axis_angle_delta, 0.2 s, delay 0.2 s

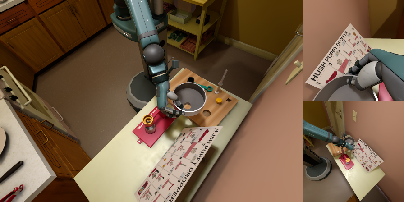R 305 708 266, -35 71 -61, 93 21 -29, 0, tips 13 40 123, 23 48 125, 6 52 125. Base. Camera 518 873 788, -26 -46 -85, -76 64 -11

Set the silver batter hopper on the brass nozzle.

position: 8.5 -3.8 3.4; rotation: 0.02 0.02 -1.00 7.4; thumb: 0.9 3.7 -2.1; index: -0.5 -1.7 -0.9; middle: -0.1 -2.0 -1.3
base: 0.0 0.0 0.0
